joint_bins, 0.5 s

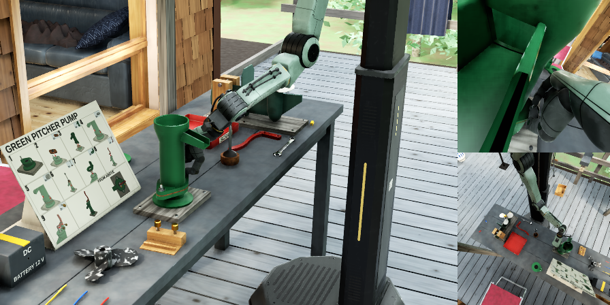R joints -74 14 65 -40 -67 102, 343 489 853, 6 25 -97, 98 -19 1, 1, tips 22 41 127, 26 68 130, 8 54 76, -13 51 67. Torso joints 843. Base. Camera -607 2273 1761, 38 -84 -38, -91 -41 1

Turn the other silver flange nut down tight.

128 123 144 130 120 121 7 126 110 134 125 144 137 128 128 128 128 128 128 128 128 128 128
